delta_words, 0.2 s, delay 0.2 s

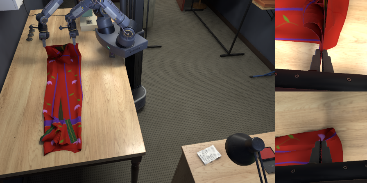R -732 1001 1506, -15 98 -11, -19 8 98, 3. L -495 1005 1551, -2 100 -7, -19 6 98, 4. Base. Camera 1980, 3 71 70, 100 -4 0

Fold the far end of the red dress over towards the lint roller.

R away 1 open 1 L away 1 tipaway 0 open 1 B501503500
